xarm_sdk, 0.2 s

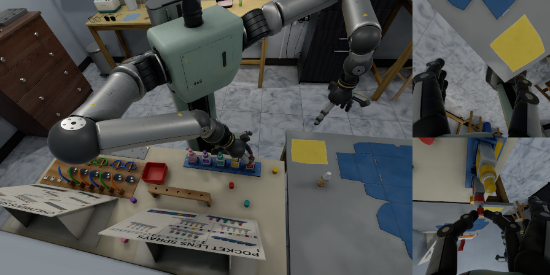R 399 4 882, 18 54 -82, -92 39 5, 7, tips 0 -14 145, 23 88 140, 0 11 146, -23 87 140. L 418 393 890, -1 0 -100, 4 -100 0, 126, tips 0 76 145, 23 -74 147, 0 -74 147, -23 -74 147. Base. Camera 717 -275 1557, -57 21 -79, 48 87 -12
right.set_servo_cartesian([398.6, 3.5, 882.3, 176.4, 34.3, -115.2])
right.set_gripper_position(48)
right.move_thumb(0.0, -14.0, 144.7)
right.move_index(23.0, 87.5, 139.7)
right.move_middle(0.0, 10.8, 146.5)
right.move_ring(-23.0, 86.9, 140.0)
left.set_servo_cartesian([418.4, 392.9, 889.9, -179.8, 0.3, 2.6])
left.set_gripper_position(850)
left.move_thumb(0.0, 75.7, 144.9)
left.move_index(23.0, -74.0, 146.6)
left.move_middle(0.0, -74.0, 146.6)
left.move_ring(-23.0, -74.0, 146.5)
base.move(0.0, 0.0, 0.0)

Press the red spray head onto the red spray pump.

right.set_servo_cartesian([399.7, 1.4, 881.6, 176.3, 34.3, -115.2])
right.set_gripper_position(0)
right.move_thumb(0.0, 1.5, 138.3)
right.move_index(23.0, 81.5, 142.7)
right.move_middle(0.0, -12.6, 134.8)
right.move_ring(-23.0, 81.9, 143.0)
